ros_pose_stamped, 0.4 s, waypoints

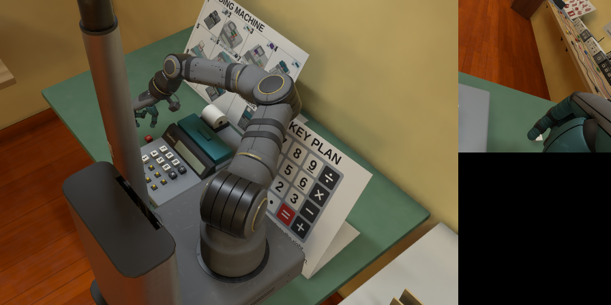R 142 491 90, 0 -1 -100, -78 63 -1, 16, tips 13 19 105, 13 59 105, 6 36 62. Base. Camera -298 -434 1101, 41 52 -75, 79 -61 1
pose: {position: {x: 0.1419, y: 0.4908, z: 0.0900}, orientation: {x: 0.431, y: -0.903, z: 0.005, w: 0.002}}
gripper: {position: 0.0158}
thumb: {thumb_x: 0.0131, thumb_y: 0.0194, thumb_z: 0.1046}
index: {index_x: 0.0126, index_y: 0.0591, index_z: 0.1053}
middle: {middle_x: 0.0056, middle_y: 0.0364, middle_z: 0.0623}
base: {forward: 0.0000, left: 0.0000, turn_left: 0.000}

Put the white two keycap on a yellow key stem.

pose: {position: {x: 0.2106, y: 0.5832, z: 0.0729}, orientation: {x: 0.071, y: -0.997, z: 0.005, w: 0.000}}
gripper: {position: 0.0161}
thumb: {thumb_x: 0.0131, thumb_y: 0.0190, thumb_z: 0.1046}
index: {index_x: 0.0125, index_y: 0.0591, index_z: 0.1053}
middle: {middle_x: 0.0056, middle_y: 0.0364, middle_z: 0.0624}
base: {forward: 0.0002, left: -0.0002, turn_left: 0.000}
